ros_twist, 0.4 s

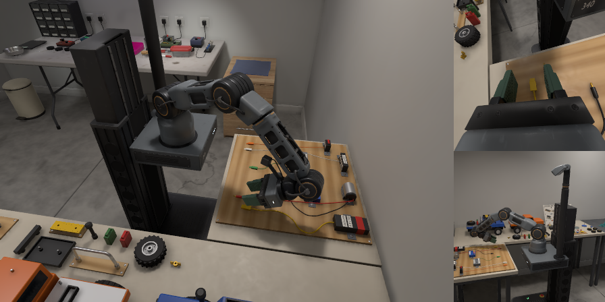R 389 -267 76, -88 10 -47, 11 99 1, 50. Base. Camera 428 -839 707, -15 76 -63, 98 19 -1

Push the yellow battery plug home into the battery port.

twist: {linear: {x: 0.006, y: 0.001, z: -0.041}, angular: {x: -0.01, y: 0.00, z: 0.07}}
gripper: {position: 0.050}
cmd_vel: {linear: {x: 0.000, y: 0.000}, angular: {z: 0.000}}
